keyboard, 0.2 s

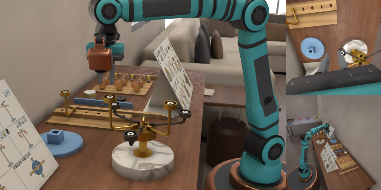R -113 309 1041, 0 100 1, 100 0 -7, 26. Base. Camera 537, 1 32 95, 100 -2 0

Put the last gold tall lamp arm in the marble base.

> a17 f5 w25 e20
